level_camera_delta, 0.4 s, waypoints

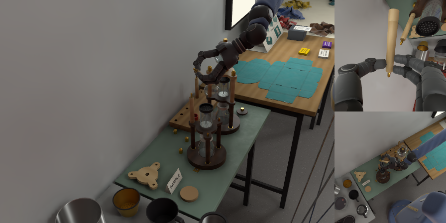R 79 595 1125, -83 56 -2, 26 35 -90, 13, tips 0 -20 159, 15 17 160, -15 16 160. Base. Camera 946, -4 56 83, 100 7 0

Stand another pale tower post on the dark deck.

R538504489481508527487t500507496i500494498m500494496 B500500500
